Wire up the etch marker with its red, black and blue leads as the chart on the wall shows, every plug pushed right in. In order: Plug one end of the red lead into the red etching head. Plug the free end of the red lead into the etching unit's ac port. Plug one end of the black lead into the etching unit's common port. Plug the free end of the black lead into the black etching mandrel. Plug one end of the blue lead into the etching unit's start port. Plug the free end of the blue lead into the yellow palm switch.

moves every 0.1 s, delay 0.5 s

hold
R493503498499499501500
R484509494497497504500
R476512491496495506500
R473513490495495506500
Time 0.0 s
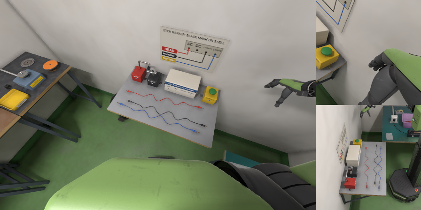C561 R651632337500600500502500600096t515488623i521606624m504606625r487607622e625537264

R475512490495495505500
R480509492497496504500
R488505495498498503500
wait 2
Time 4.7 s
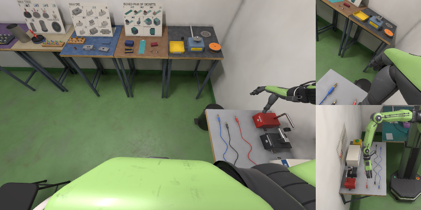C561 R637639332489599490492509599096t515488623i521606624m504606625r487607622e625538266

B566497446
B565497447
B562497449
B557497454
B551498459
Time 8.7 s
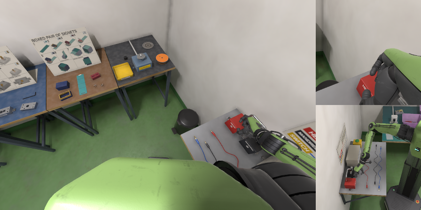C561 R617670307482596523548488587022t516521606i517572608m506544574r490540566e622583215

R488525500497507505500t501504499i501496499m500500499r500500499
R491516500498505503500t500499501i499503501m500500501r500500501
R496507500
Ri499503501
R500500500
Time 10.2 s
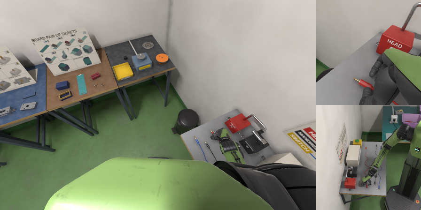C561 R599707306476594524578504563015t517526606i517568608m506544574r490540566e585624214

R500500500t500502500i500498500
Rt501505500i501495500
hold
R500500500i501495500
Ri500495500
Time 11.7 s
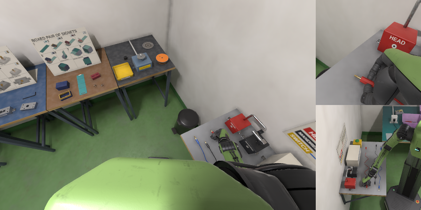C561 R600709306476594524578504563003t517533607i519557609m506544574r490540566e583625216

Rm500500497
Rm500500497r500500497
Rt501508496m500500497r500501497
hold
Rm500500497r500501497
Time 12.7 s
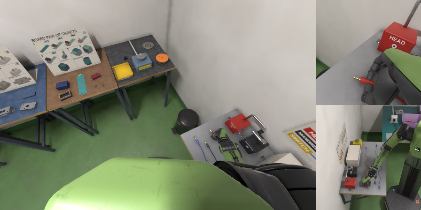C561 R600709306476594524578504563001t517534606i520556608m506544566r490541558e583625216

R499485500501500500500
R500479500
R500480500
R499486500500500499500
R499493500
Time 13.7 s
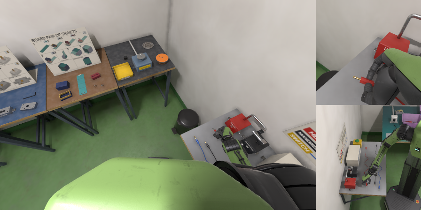C561 R600698306477594525578502563001t517534606i520556608m506545563r490542556e588621212

R508497502498516505500
R508497502498517505500
R508498502498517505500
R508498502498518504500
R508499501498518504500
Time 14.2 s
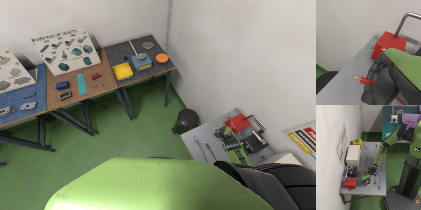C561 R601698306476594526583506556001t517534606i520556608m506545563r490542556e589621212

R507499502498518504500
R506499502498518504500
R506499502499517503500
R506500501499517503500
R505500501498518503500
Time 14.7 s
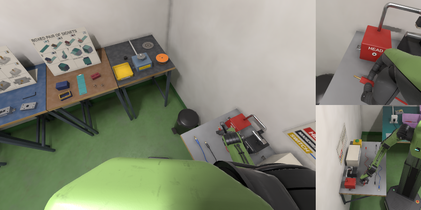C561 R605696308477592530595515526001t518534606i519556608m506545563r490543556e589622217

R505499501498518503500
R505499502498518502500
R504500502499517502500
R503501501499518502500
R503500500498518502500
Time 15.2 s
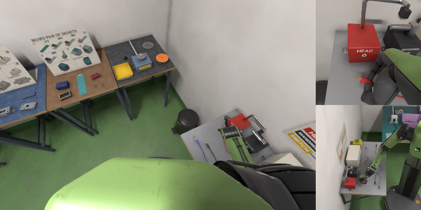C561 R609696308482592535597522493001t518534606i519556608m506545563r490543556e587624222

R503500501498518501500
R503501502499518501500
R502501502499518501500
R502501502498517501500
R501501502498518500500
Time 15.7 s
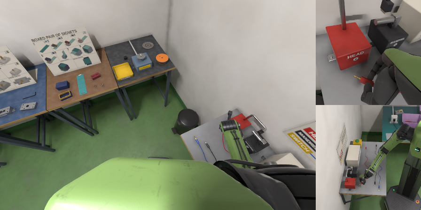C561 R611697309490592537588526460001t518534606i519556608m506545563r490543556e585626230

R500501502499518500500
R500501502499518500500
R500501502498518500500
R499501502498516500500
R499501502499513499500
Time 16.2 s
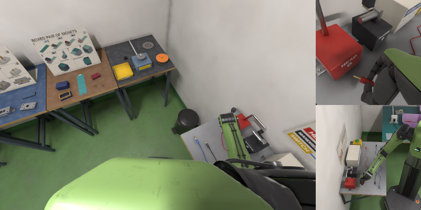C561 R613697310501593537569526433001t518534606i519556608m506545563r490543556e583628239

R499501501499510499500
R499500501499507500500
hold
R500500500
R500500499500500500500
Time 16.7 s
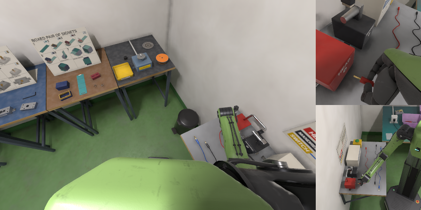C561 R613698311512594532544524414001t518534606i519556608m506545563r490543556e580628249

hold
hold
hold
hold
hold
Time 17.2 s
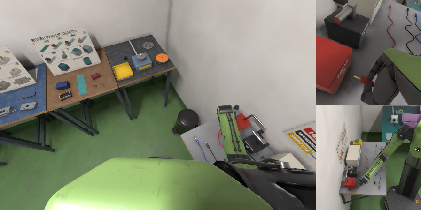C561 R612698312515594530537523410001t518534606i519556608m506545563r490543556e579628252

hold
R505504499501496500500
R510508498501493500500
R511507500501495500500
R510502504
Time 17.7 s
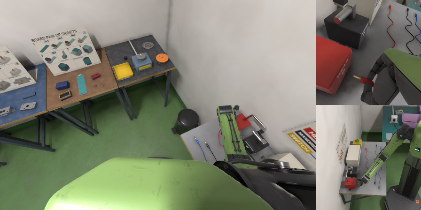C561 R613698312515594530537523410001t519534606i519556608m506545563r490543556e579628252

R508500505500500500500
R507500504
R507499503500500500500
R507499502
R506499502500500500500
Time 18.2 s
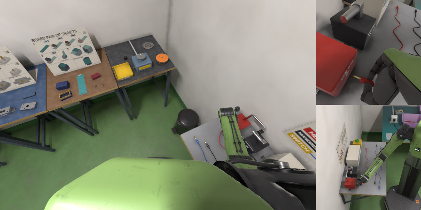C561 R616701312514594532543524413001t519534606i519556608m506545563r490543556e580627252

hold
R504500503500500500500
hold
R503500502
R499500500
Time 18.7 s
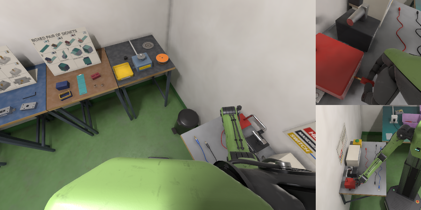C561 R620701313514594531543523413001t517535606i518556608m506545563r490543556e582626255

R494500498501500500500
R489501496
R486500494501500501500
R490499495
hold
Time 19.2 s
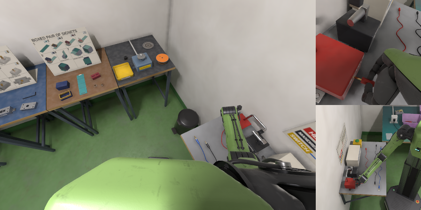C561 R620700313514594531543523413001t517535606i518556608m506545563r490543556e582626255

Rt500507497
R500501501
hold
hold
R499499500500499500500
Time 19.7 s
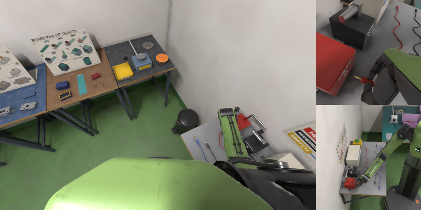C561 R615700311514593533543524413001t518534606i519556608m506545563r490543556e580628250

R499499499501495500500
R500499498501491500500
R499498496501486500500
R499497496501483500500
R499497497502481500500
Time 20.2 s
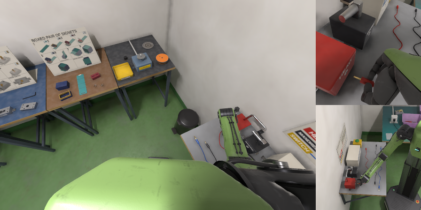C561 R615700311513594533543524413001t518534606i519556608m506545563r490543556e580628250

R498496498502481499500
R497496498501481499500
R498497498501481499500
R498498499502481499500
R496498499502482499500
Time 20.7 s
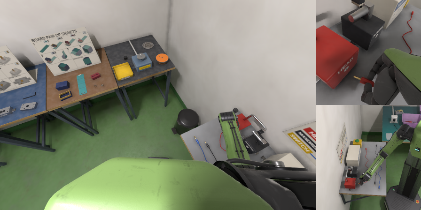C561 R614699310505593537562526426001t518534606i519556608m506545563r490543556e582628243

R495498499501481498500
R496498499501481498500
R495498499502481498500
R494498499502481498500
R494498499501482497500
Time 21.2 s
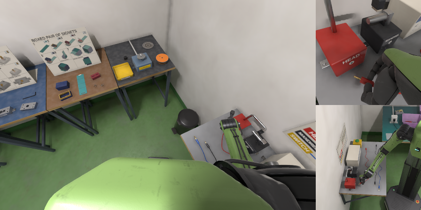C561 R613698309493592539585526454001t518534606i519556608m506545563r490543556e584627233

R494498500501482497500
R494499500502481497500
R493499500502481497500
R493501499501482496500
R493502499501482496500
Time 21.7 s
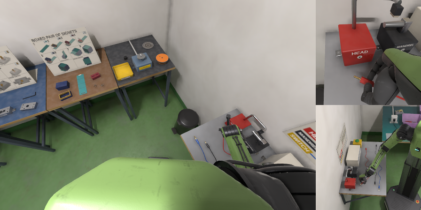C561 R610697308483591537596523487001t518534606i519556608m506545563r490543556e587625224

R492504499502482496500
R491505499502482496500
R490503498502482495500
R489501498502482495500
R489506497502482495500
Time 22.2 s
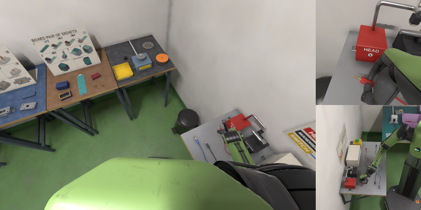C561 R606696308477592532596516521001t518534606i519556608m506545563r490543556e589622218

R490512497502484495500
R493518498501490497500
R497520499
R499517500
R500511500
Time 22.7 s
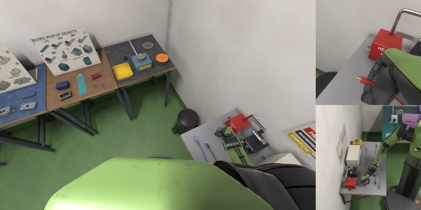C561 R602698307476593527584507553001t518534606i519556608m506545563r490543556e589621214

R499506500500500500500
hold
R500500500
hold
Rt500506498i501493496
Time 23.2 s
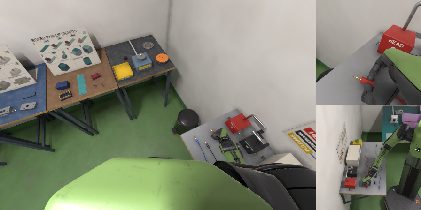C561 R599707306476594525577503563001t518534606i519556608m506545563r490543556e584624214

Rt500502499i500497499
Rt500499500i500501500
Rt500497500i500502500
Rt500496501i500504499
Rt500495501i499504500
Rt499493500i498510500m500499505r500498504
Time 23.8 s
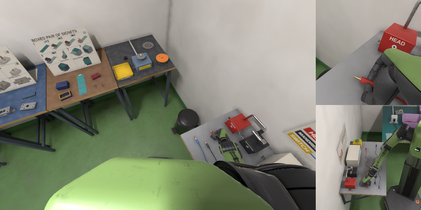C561 R599708306475594525577503563001t518534606i519556608m506545563r490543556e583625215

Rt499495499i499508500m500498507r500499505
Rm500498508r500499505
Ri500502500m500500506r500499505
Rm500501504r500499505
Rm500501503r500499504
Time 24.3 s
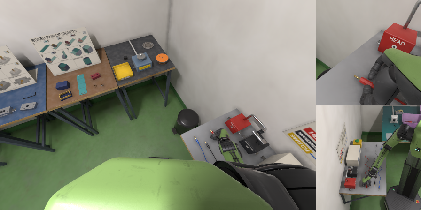C561 R599708306475594525577503563011t518528607i518562608m506544564r490543557e583625215

hold
hold
R500499500
R500494500
R500489500
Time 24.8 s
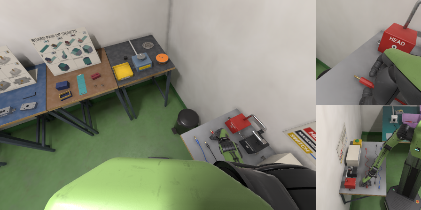C561 R599708306475594525577503563016t517525606i517568608m506543573r490541564e583625215

R500487500
R500487499
R500488499
R500491500500500500500
hold
hold
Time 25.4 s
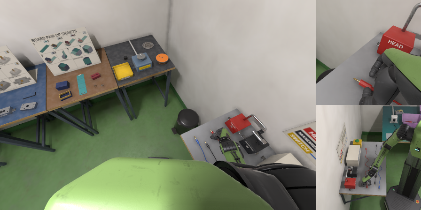C561 R599705306476594525577503563016t517525606i517568608m506544574r490541566e585624214

hold
R499511500
R500521499499500500500
R500519499
R500511500500500500500
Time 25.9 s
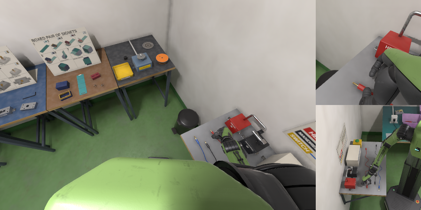C561 R600701306476594525578503563016t517525606i517568608m506544574r490541566e587622212

R500507500
R500505500
hold
hold
hold
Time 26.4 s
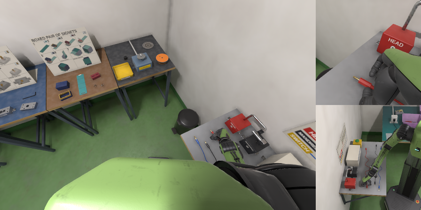C561 R599708305476594524577504563016t517525606i517568608m506544574r490541566e584624215

Rt500505500i500495500
hold
Ri501495500
Ri501495500
Rt501501500i501495500
Rt500502500i500495500
Rt500503500i500495500
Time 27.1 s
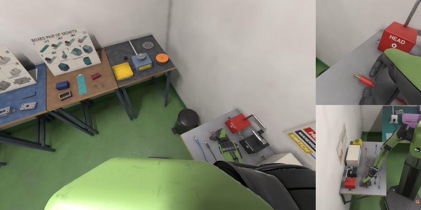C561 R599709305476594524577504563015t517526606i517568608m506544574r490541566e583625216

Rt500504500i500495500
Ri501495500
Rt501502499i501497498
Rt501505497i501494495m500500497r500500497
Rt501508495i502492493
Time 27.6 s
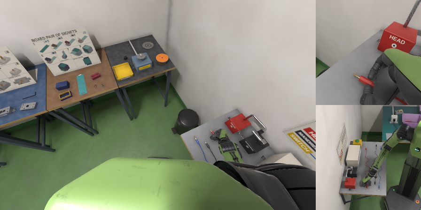C561 R599709305476594524577504563006t518531606i518559608m506544574r490541566e583625216

Ri502492495m500500497r500500497
Rt501509496i502491495m500500497r500500497
Rt501508497m500500497
Rm500500497r500500497
hold
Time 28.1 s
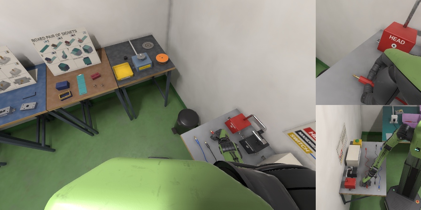C561 R600709305476594524577504563002t518533606i519557608m506544574r490541565e583625216

Rm500500497r500501497
hold
hold
R500499500m500500497r500501498
R500497500
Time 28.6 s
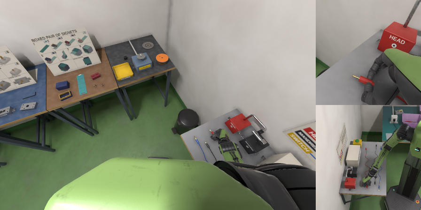C561 R600709305476594524577504563000t518535606i520556608m506544568r490541560e583625216

R500494500
R499492500m500501499r500501499
R499487500
R500480500
R500479500
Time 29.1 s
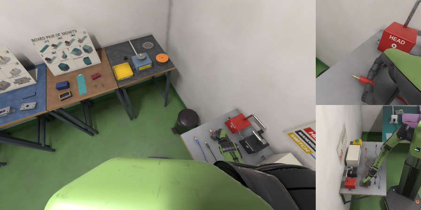C561 R600709305476594524577504563000t517535606i520556608m506544564r490542557e583625216

R499485500500500500500
R499492499500500500500
R499496500
hold
R500500500
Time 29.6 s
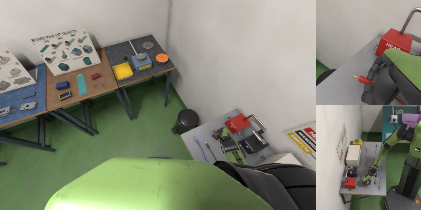C561 R600701306476594525578503563001t518535606i520556608m506545563r490543555e586622213

hold
R501500500500502501500
R504500501499507502500
R507500502497512503500
R508499503497515504500
R508499503497517505500
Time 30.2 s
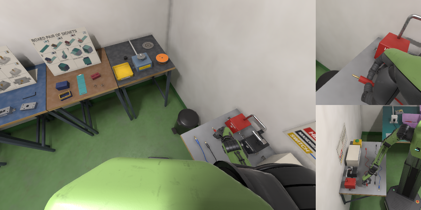C561 R599698305477594525578503563001t518535606i520556608m506545563r490543555e588621211

R508499502497519505500
R508499502497519504500
R507500502497519504500
R507500502497519504500
R507500501497518503500
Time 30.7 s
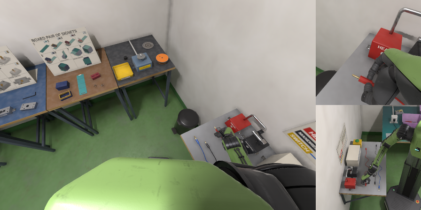C561 R602698306476594526588509547001t518535606i520556608m506545563r490543555e588621213

R506499501497518503500
R505499501497519503500
R505500500497519503500
R504500500497519502500t502508496i500491496
R504499501497519502500
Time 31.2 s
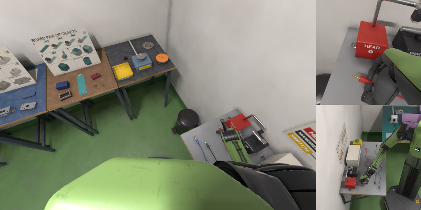C561 R606698307478593529597519513001t518535606i520556608m506545563r490543555e587624220

R504500501497519502500
R504500501497519501500
R503500501497518501500
R502500501498519501500
R502501501498519501500
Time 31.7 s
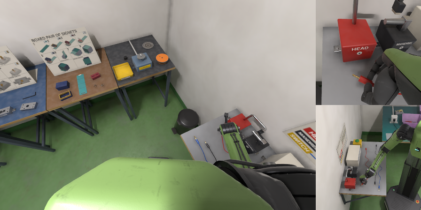C561 R609698308484594531594524477001t518534606i518556608m506545563r490543555e585626227

R502501501497519500500
R501501501497519500500
R501502502497519500500
R501502502497519499500
R501503502497517499500
